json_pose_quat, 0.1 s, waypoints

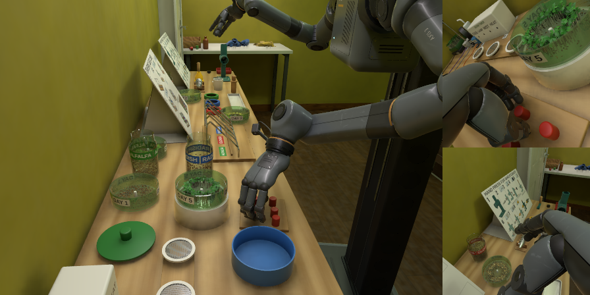R 539 -450 1136, 56 12 -82, 23 -97 1, 96, tips 17 -13 122, 29 106 123, 6 107 125, -18 107 121. L 355 374 832, -1 7 -100, -54 -84 -6, 29, tips 17 -24 124, 26 -70 125, 6 -69 124, -15 -70 121. Base. Camera 384 983 1273, 8 -90 -43, -100 -9 1
{"right": {"position": [0.539, -0.450, 1.136], "rotation": [0.031, -0.947, -0.109, -0.301], "gripper": 0.096, "thumb": [0.017, -0.013, 0.122], "index": [0.029, 0.106, 0.123], "middle": [0.006, 0.107, 0.125], "ring": [-0.018, 0.107, 0.121]}, "left": {"position": [0.355, 0.374, 0.832], "rotation": [0.034, -0.959, 0.281, 0.014], "gripper": 0.029, "thumb": [0.017, -0.024, 0.124], "index": [0.026, -0.070, 0.125], "middle": [0.006, -0.069, 0.124], "ring": [-0.015, -0.070, 0.121]}, "base": [0.000, 0.000, 0.000]}

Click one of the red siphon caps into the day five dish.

{"right": {"position": [0.539, -0.449, 1.136], "rotation": [0.032, -0.946, -0.109, -0.302], "index": [0.029, 0.106, 0.124]}, "left": {"position": [0.356, 0.374, 0.833], "rotation": [0.034, -0.959, 0.281, 0.013], "gripper": 0.019, "thumb": [0.017, -0.030, 0.124], "index": [0.025, -0.064, 0.125], "middle": [0.006, -0.061, 0.124], "ring": [-0.015, -0.065, 0.121]}}
